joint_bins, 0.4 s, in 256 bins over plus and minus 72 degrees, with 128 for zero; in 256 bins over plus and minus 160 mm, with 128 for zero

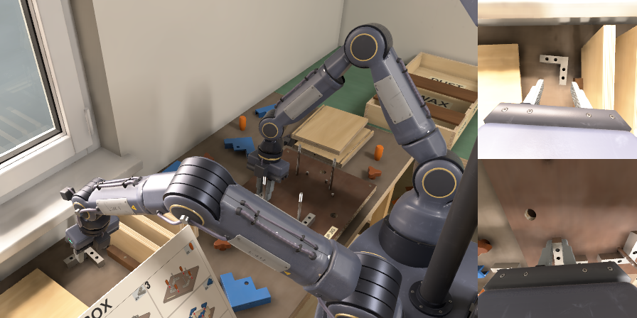R joints -13 45 -7 100 -11 37 108, 477 -112 28, 0 14 -99, -100 1 0, 18. L joints 12 51 -2 64 -16 41 -13, 672 338 63, 35 -3 -94, -11 -99 -1, 54. Torso joints 462. Base. Camera -63 738 908, 48 -64 -60, -80 -60 1

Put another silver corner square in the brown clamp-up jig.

128 128 128 128 128 128 128 71 128 129 128 128 128 128 128 126 128 128 128 128
